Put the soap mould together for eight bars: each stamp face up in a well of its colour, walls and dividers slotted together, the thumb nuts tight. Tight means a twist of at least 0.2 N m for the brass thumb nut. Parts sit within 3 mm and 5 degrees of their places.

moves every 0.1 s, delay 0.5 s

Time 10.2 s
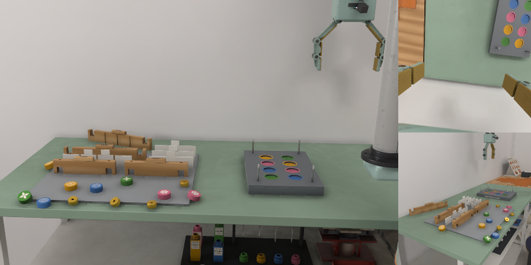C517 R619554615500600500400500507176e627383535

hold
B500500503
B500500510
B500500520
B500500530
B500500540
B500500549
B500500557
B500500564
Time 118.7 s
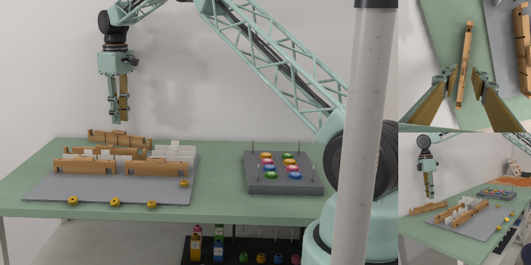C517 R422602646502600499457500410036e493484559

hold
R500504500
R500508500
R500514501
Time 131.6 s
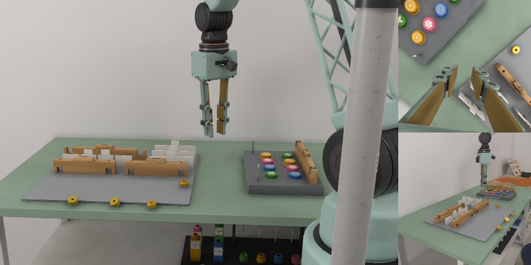C517 R505594584502600501420503441036e545425512

R443502510500482502500
R444502510501483502500
R445501511501483503500
R444501510500483503500
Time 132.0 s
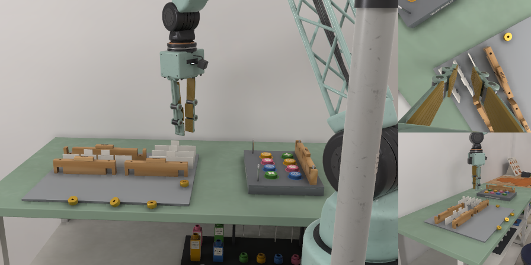C517 R482594588502600500438502422036e532431517

R444503511500483502500
R445506510501485502500
R449509510501489502500
R455513508501492502500
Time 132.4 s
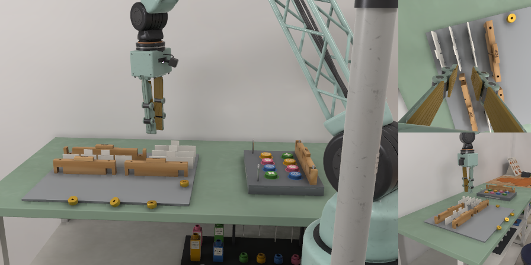C517 R458594593503600500461501408036e518439522

R466518507
R477520504501498502500
R488517503
R495512501
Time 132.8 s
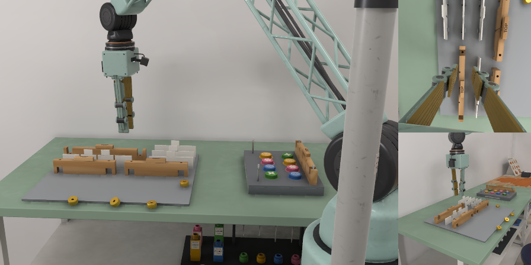C517 R434595597502600500484500401036e504449526

R499505500
R500502500
hold
R500500500500500501500
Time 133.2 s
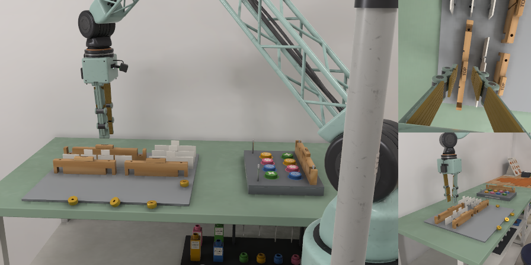C517 R418601599502600500492500400036e493459531

hold
R500501500
R500504500
R500508501
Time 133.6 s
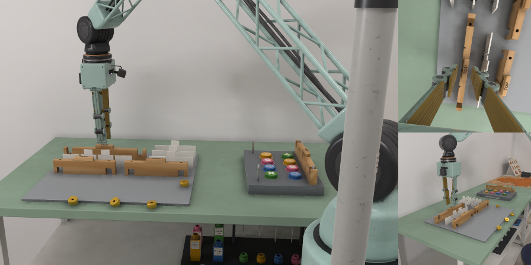C517 R417604600501600501492501400036e492460531

R500514501
R499518500
R499518500500500501500
R500516500
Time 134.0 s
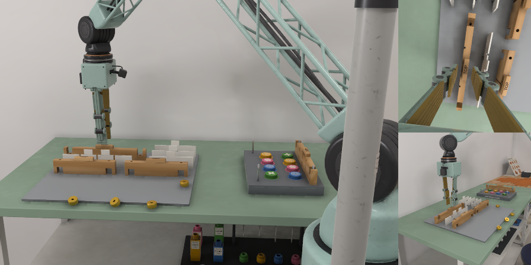C517 R417605600500600501492501400036e493460531

R501512500
R500508500
R500503500
hold
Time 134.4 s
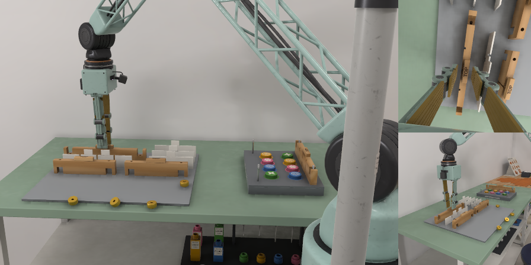C517 R417610600500600501492501400036e491462533

hold
R500500500500500500472
R500500500
hold
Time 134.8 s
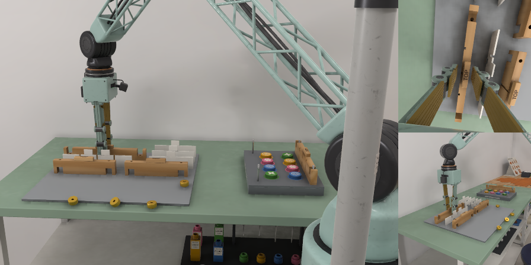C517 R417616600500600500492500400036e490465534

hold
hold
hold
hold
hold
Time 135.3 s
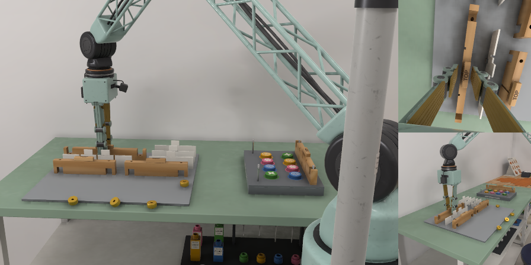C517 R417616600500600500492500400027e490465534

R500494500
R500487500
R500477500
R500469500
R502462499
R506460498499501500500
R518465496499504500500
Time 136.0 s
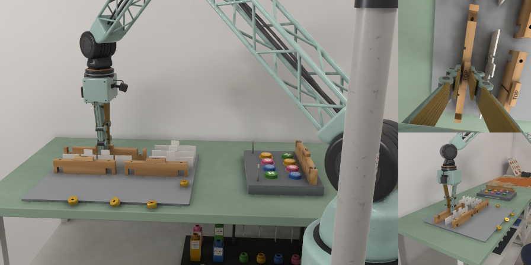C517 R417615600500600501492500400017e490464534

R531472494499508499500
R540481491499512500500
R544489490499516499500
R546494490499518498500
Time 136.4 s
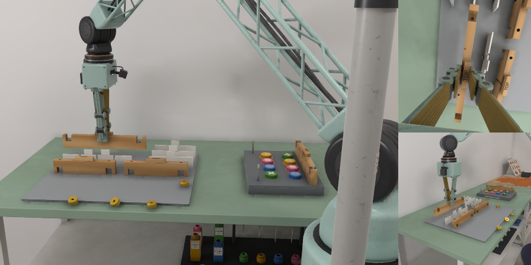C517 R417602600499600501492501400017e494459531

R545497490499518498500
R545499490499518498500
R545499490499519498500
R544500490499519498500
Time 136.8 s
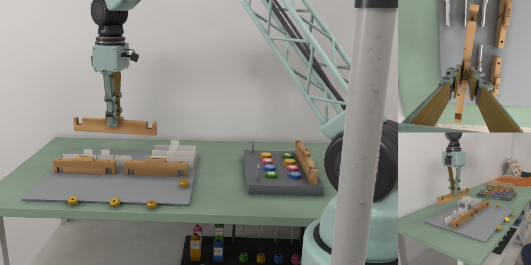C517 R429590597498600501481500402017e505448525

R545499490499518498500
R545499490499518498500
R545499489499518499500
R544500490499518499500
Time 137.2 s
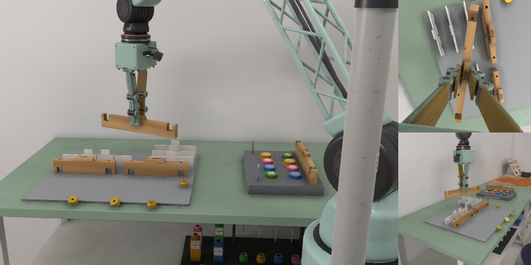C517 R449589593498600501455500411017e517438520

R545500490499518498500
R545500491499518498500
R545499490499518498500
R544499490499519498500
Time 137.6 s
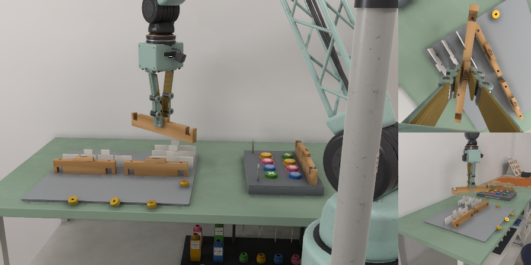C517 R469589589499600501431500427017e529431516

R545499490499519498500
R545499491500518498500
R545500490500518498500
R545500490499518498500
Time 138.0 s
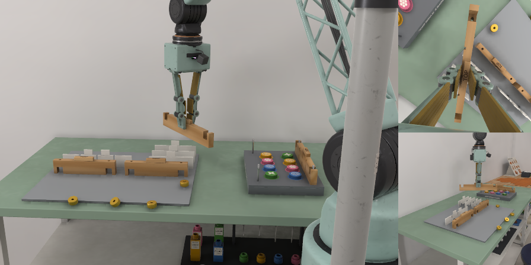C517 R488589584498600501414499449017e540426511

R546501490499517498500
R546504490499514498500
R544507490500510497500
R535511493500506497500
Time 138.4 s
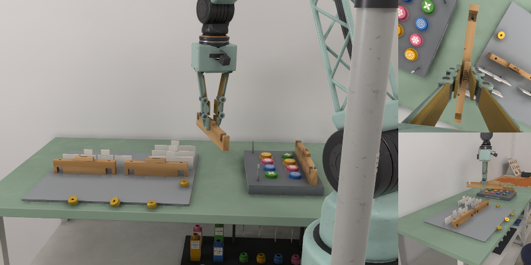C517 R508589580498600501403498476017e551421506

R525513494
R513513498
R504510499
hold
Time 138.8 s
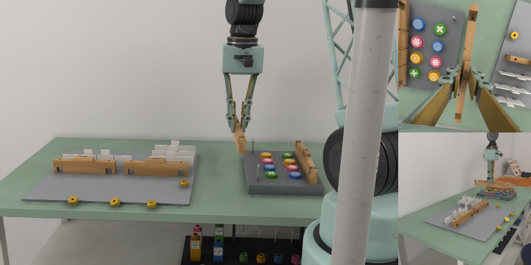C517 R528590575498600500400498501017e560418501

hold
hold
hold
hold
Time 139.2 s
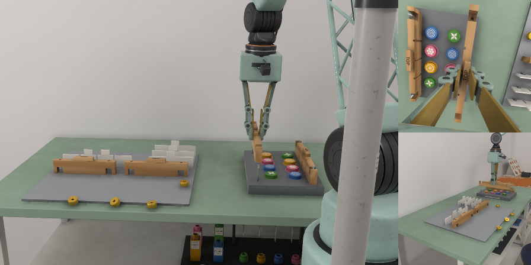C517 R540595573499600501400499507017e564418502

R500501501
R501502501
R501503501
R500504500
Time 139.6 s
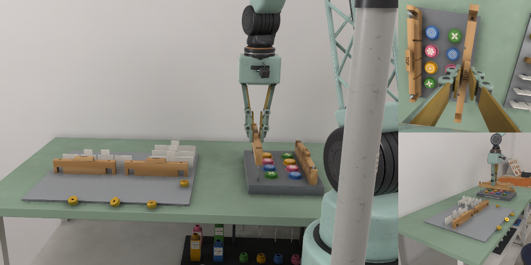C517 R540596573500600501400500506017e563419503

R500505500
R500505500
R500505500
R500505500
R500505500
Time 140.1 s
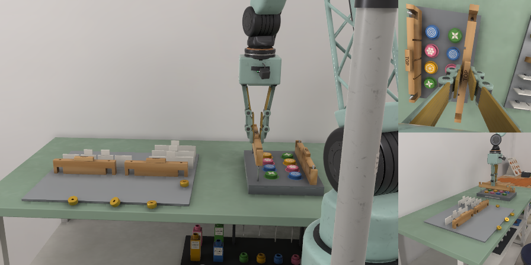C517 R540597573500600500400500506017e563419504

R500505500
R500505500
R500505500
R500505500
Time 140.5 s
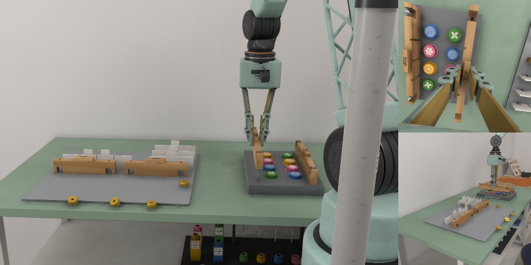C517 R540600573500600500400500506017e562420506

R500505500
R500504500
R500504500
R500505500
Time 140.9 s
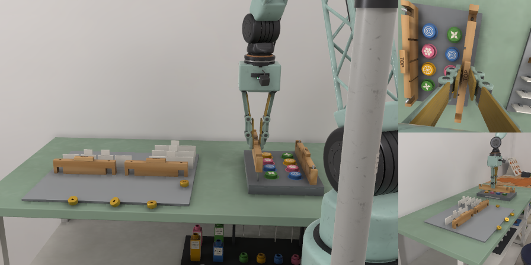C517 R540602573500600500400500506017e561421508

R500505500
R500505500
R500505500
R500505500
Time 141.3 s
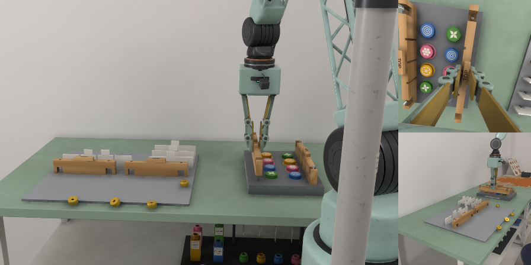C517 R540604573500600501400500506017e561422510

R500505500
R500505500
R500505500
R500504500
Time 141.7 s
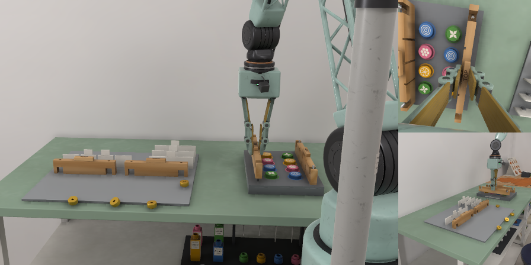C517 R540607573500600501400500506017e560422513

R500504500
R500503500
R500499500
hold
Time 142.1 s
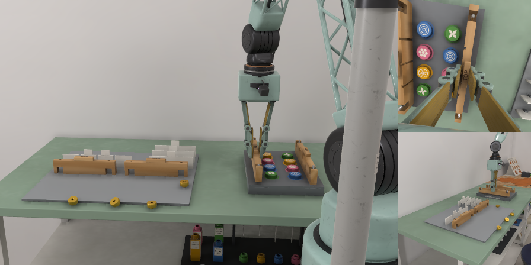C517 R540609573500600500400500506017e559424515

hold
hold
hold
R500500500
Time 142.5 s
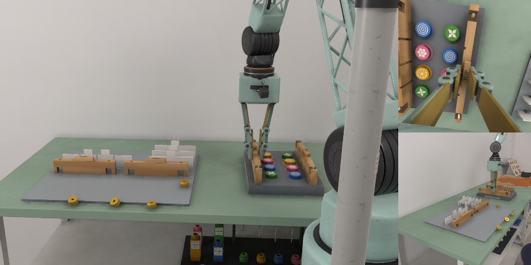C517 R540610573500600500400500506018e559424516

R500500500500500500510
R501500500500500500509
hold
R500500500
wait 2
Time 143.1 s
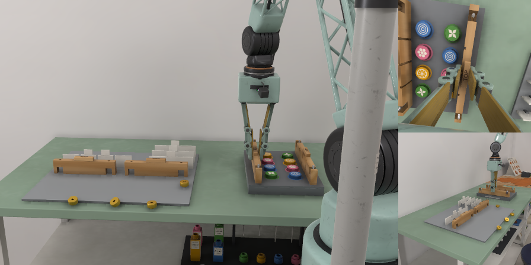C517 R540610573500600501400500506017e559424516

R500496500
R500491500
R500483499
R500477500
R500477500
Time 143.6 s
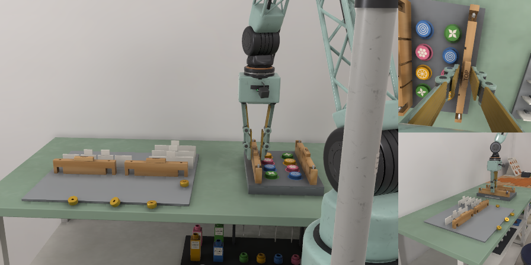C517 R540610573500600501400500506027e559424516

R500481501
R500487500
R500491500
hold
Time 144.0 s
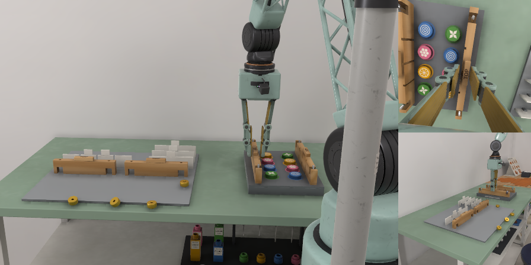C517 R540606573500600501400500506027e560422512

hold
hold
hold
B499499500
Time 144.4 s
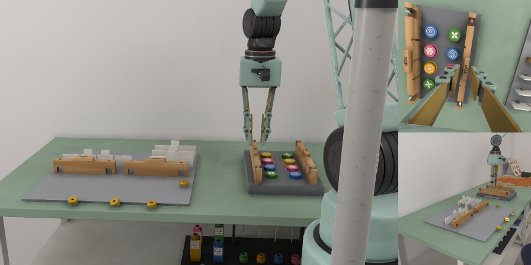C517 R540598573500600501400500506027e563419505

B494495500
B483488500
B471479500
B462471500
B456466500
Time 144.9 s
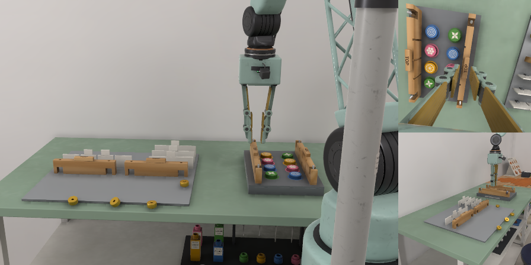C517 R540597573500600501400500506027e563419504

B453465500
B454466500
B459469500
B466475500
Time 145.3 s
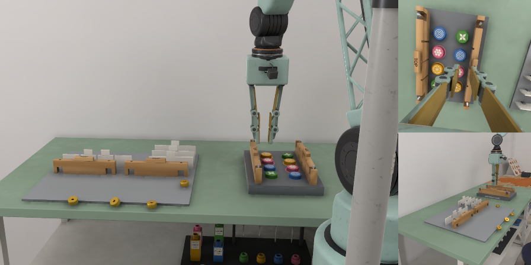C517 R548597572501600500400501506027e571419504

B477483500
B489491500
hold
hold
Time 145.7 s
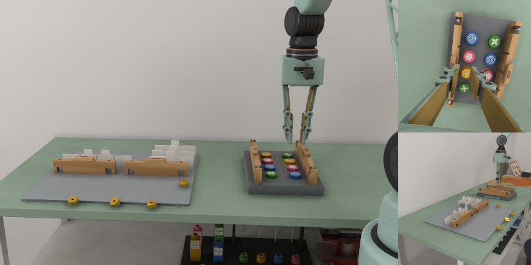C517 R573597571500600501400500506027e596419502

hold
hold
hold
R495500500500500500509
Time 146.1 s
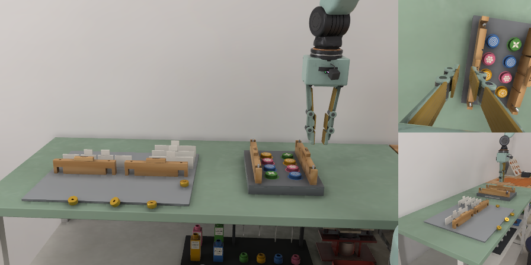C517 R587597570499600501400499506027e610419501

R488500500500499500500
R478500499500498500500
R469500499500495500500
R458500499500489500500
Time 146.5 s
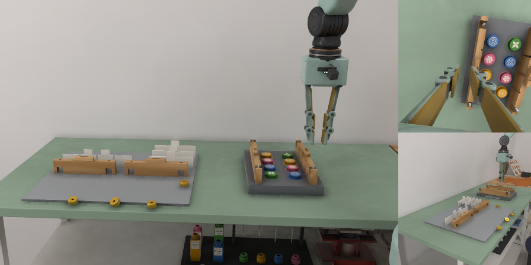C517 R586597570500600501400500506027e609419501

R450500500500483501500
R445500499499479501500
R444500499499477502500
R444501499499476502500
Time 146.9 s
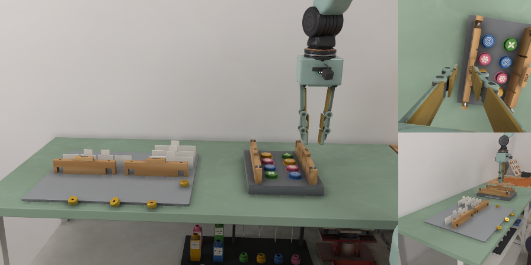C517 R581597570500600501400500505036e607419501

R445501499500476502500
R444501499500476503500
R444500499499476503500
R444500500499476503500
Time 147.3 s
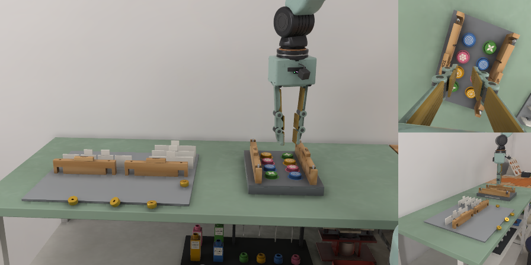C517 R561597569502600501402502482036e596422503

R443500499499476503500
R444500499499476503500
R444501500500476502500
R444501500500476502500
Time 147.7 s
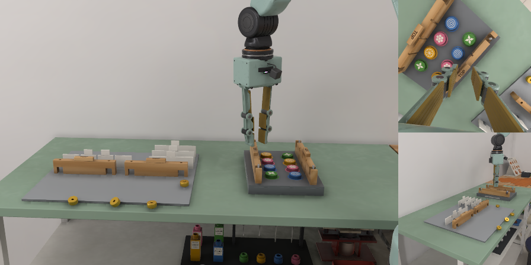C517 R536597569503600501415503448036e583426505

R444500499500476503500
R444501499499477503500
R444502499499478503500
R448506500500481502500
